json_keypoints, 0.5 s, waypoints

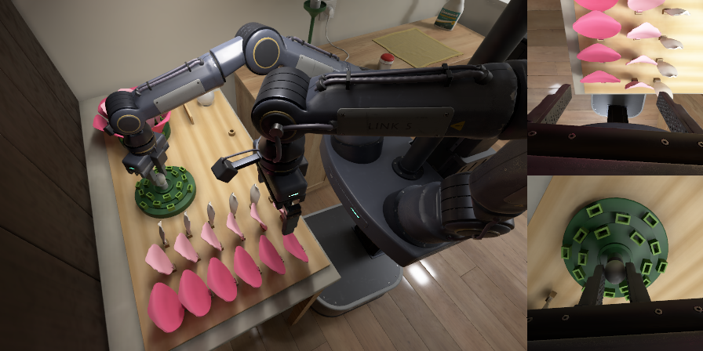R 665 -200 95, 0 0 -100, -65 -76 0, 26. L 440 69 256, 0 0 -100, 0 -100 0, 110. Base. Camera 558 297 684, -22 -55 -80, -93 36 2
{"right": {"points": [665.5, -201.0, 215.0, 680.0, -182.9, 95.1, 650.4, -217.9, 95.0]}, "left": {"points": [440.6, 69.0, 376.4, 440.3, 4.0, 256.3, 440.3, 134.0, 256.4]}, "base": [0.0, 0.0, 0.000]}

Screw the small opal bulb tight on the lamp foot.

{"right": {"points": [666.0, -200.0, 215.0, 686.3, -203.8, 95.1, 645.8, -197.0, 95.0]}}
